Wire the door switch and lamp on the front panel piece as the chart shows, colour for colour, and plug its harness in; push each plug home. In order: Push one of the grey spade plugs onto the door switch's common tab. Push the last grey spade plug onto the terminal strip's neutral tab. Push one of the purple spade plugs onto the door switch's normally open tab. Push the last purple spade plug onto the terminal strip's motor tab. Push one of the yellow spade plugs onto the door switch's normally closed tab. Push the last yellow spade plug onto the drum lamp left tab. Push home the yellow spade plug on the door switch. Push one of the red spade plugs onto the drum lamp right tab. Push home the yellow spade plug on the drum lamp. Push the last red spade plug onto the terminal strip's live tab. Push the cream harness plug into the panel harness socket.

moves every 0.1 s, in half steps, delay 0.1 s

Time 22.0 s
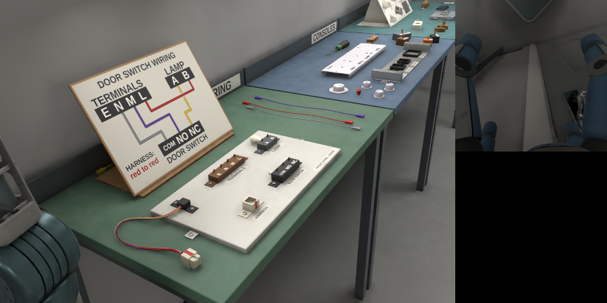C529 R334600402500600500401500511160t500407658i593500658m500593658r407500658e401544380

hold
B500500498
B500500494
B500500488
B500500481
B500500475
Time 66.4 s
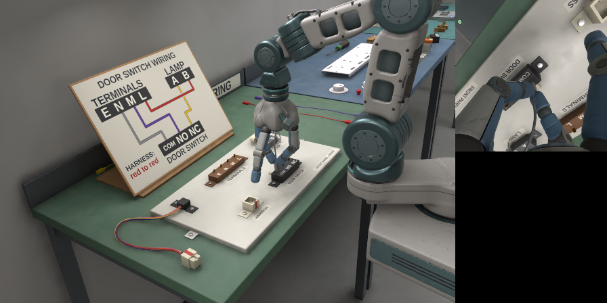C529 R517637485499600500419499558000t500493656i597500656m500511658r403500656e571543447

hold
hold
hold
R503520498
R503524498
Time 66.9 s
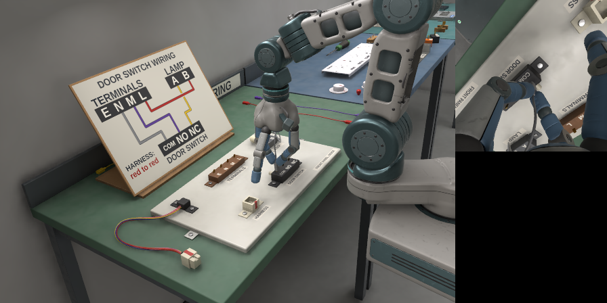C529 R517637485499600500419499558000t500493656i597500656m500511658r403500656e571543447

R506524499
hold
hold
hold
R502520496
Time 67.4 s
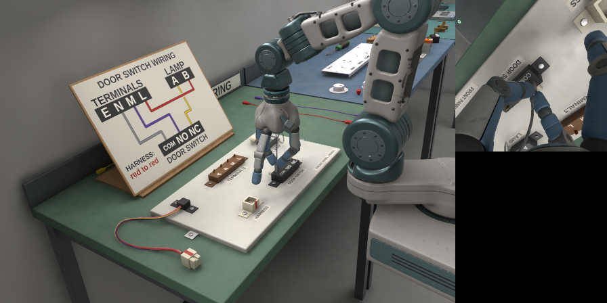C529 R517638485499600500419499559000t500493656i597500656m500511657r403500656e571543447

R501524497
hold
hold
R502510499
R500498500
R500494500
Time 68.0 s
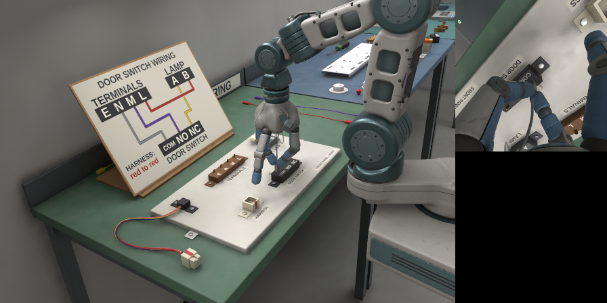C529 R517638485499600500419499559000t500492656i597500656m500511657r403500656e571543447

R500494500e496498493
R500498500t500515491m500475484
R499500498t500517490m500473482
R500500500
hold
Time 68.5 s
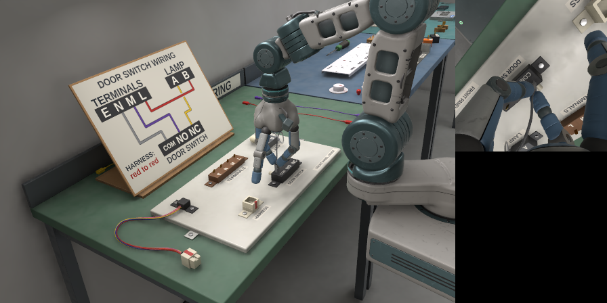C529 R517638485500600500419500559000t500492657i597500656m500511657r403500656e570543447

Rt500515491i499500500m500476485
Rt500510495m500483491r501500500
Rt500508496m500487493
Rt500503498i507500497m500492495r494500497
Rt500495499i515500492m500501498r482500490
Rt500490500i520500488m500507499r480500488
R502502499t500489500i518500488m500509500r482500488
Ri513500490r486500489
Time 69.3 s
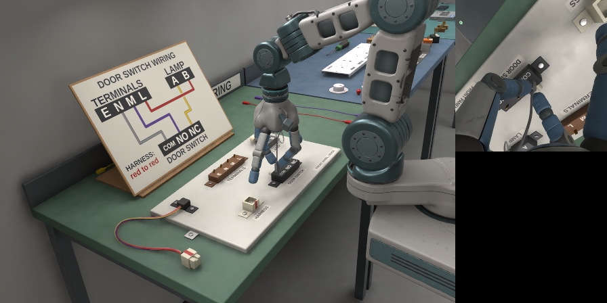C529 R517638485500600500419500559010t500485657i612500648m500514657r387500647e570543447

Rt500497501i509500493m500504501
R500500500i506500495
hold
hold
Rm500499500
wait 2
R500488500
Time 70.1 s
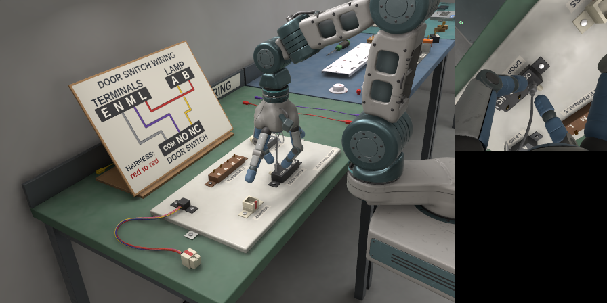C529 R517638485500600500419500559021t500480658i624500638m500520658r376500638e570543447

R500474500
R500456500
R498438501
R499418503500504500500
R501408513500512500500
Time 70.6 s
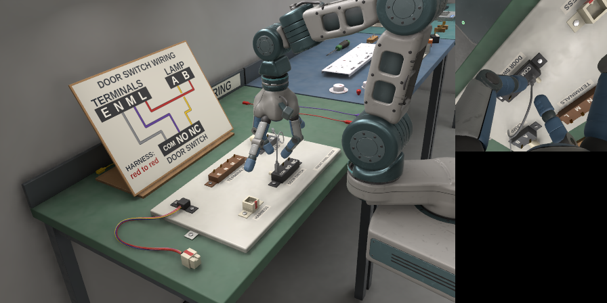C529 R517629485500600500419500559020t500480658i624500638m500519658r376500638e573543445

R504430553499538498500
R506462595501568497500
R505492612501588497500
R506508606501598497500
R506514599502602499500
